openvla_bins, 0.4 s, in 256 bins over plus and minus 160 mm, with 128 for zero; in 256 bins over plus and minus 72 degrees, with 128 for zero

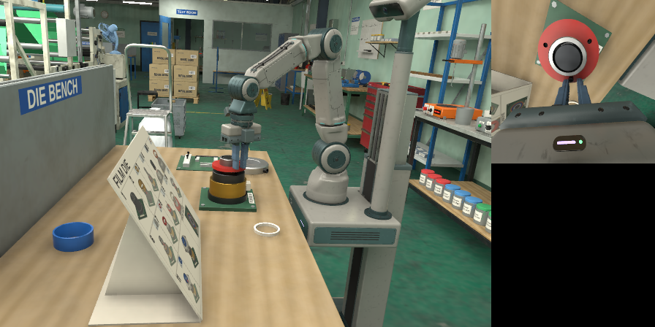R -18 3 1193, -6 96 28, 83 -11 54, 15. Base. Camera 471, 6 -96 -28

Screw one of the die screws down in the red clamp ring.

115 126 129 128 128 128 31 128 128 128
